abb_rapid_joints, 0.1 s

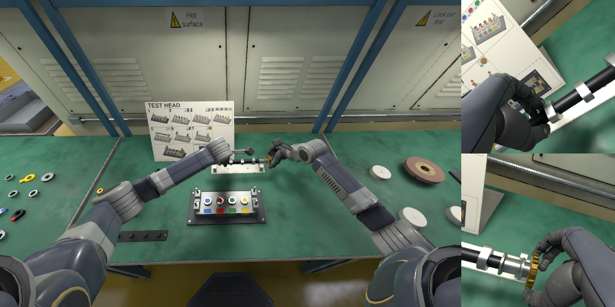R joints 54 49 -79 83 46 -54 40, 582 -189 115, 0 38 -92, 99 -12 -5, 38, tips 14 18 124, 24 79 126, 5 64 123, -11 43 56, -22 41 51. L joints 14 54 -75 76 19 -74 60, 579 13 115, 1 0 -100, -100 -1 -1, 9, tips 16 -35 124, 24 -58 126, 6 -59 125, -10 -42 56, -22 -42 51. Torso joints 652. Base. Camera 114 -3 711, 65 -1 -76, -2 -100 0
T_ROB_R: MoveAbsJ [53.6,49.4,-79.0,83.5,45.8,-54.1,39.8], vmax, fine, tool0;
T_ROB_R: g_MoveTo 38.5;
T_ROB_R: Set_thumb [14.0,18.2,124.2];
T_ROB_R: Set_index [23.9,79.0,125.7];
T_ROB_R: Set_middle [5.5,64.3,122.8];
T_ROB_R: Set_ring [-10.5,42.9,56.2];
T_ROB_R: Set_little [-21.9,41.5,51.0];
T_ROB_L: MoveAbsJ [13.6,53.7,-74.8,76.2,19.1,-73.6,60.3], vmax, fine, tool0;
T_ROB_L: g_MoveTo 9.1;
T_ROB_L: Set_thumb [15.6,-34.6,124.0];
T_ROB_L: Set_index [24.1,-58.3,125.6];
T_ROB_L: Set_middle [6.0,-59.0,124.6];
T_ROB_L: Set_ring [-10.3,-42.2,56.2];
T_ROB_L: Set_little [-21.8,-41.8,51.3];
Set_torso [652.5];
Set_base [0.0,0.0,0.0];

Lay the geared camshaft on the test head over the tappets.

T_ROB_R: MoveAbsJ [59.0,47.8,-81.1,93.9,43.0,-59.7,43.7], vmax, fine, tool0;
T_ROB_R: g_MoveTo 23.9;
T_ROB_R: Set_thumb [17.8,36.9,120.2];
T_ROB_R: Set_index [21.8,60.5,122.5];
T_ROB_R: Set_ring [-10.8,43.2,56.1];
T_ROB_R: Set_little [-21.5,41.5,50.9];
T_ROB_L: MoveAbsJ [18.3,52.2,-76.2,87.1,18.4,-80.8,61.1], vmax, fine, tool0;
T_ROB_L: g_MoveTo 0.0;
T_ROB_L: Set_thumb [17.3,-54.6,115.8];
T_ROB_L: Set_index [21.3,-47.0,120.8];
T_ROB_L: Set_middle [5.3,-51.2,120.4];
T_ROB_L: Set_ring [-10.3,-43.7,55.6];
T_ROB_L: Set_little [-21.6,-42.4,50.7];
Set_torso [653.3];
Set_base [-0.1,0.0,0.0];
